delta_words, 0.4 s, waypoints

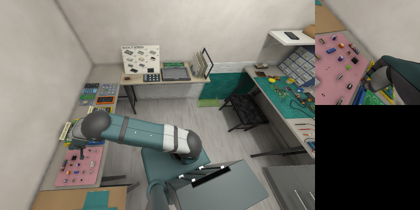R -536 799 149, 0 100 9, -100 0 -3, 0, tips 15 37 124, 16 57 125, 6 44 68. Base. Camera 1684, 0 84 54, 100 0 0

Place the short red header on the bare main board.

R right 41 away 11 cw 1 open 1t500503499i500497499m500500500
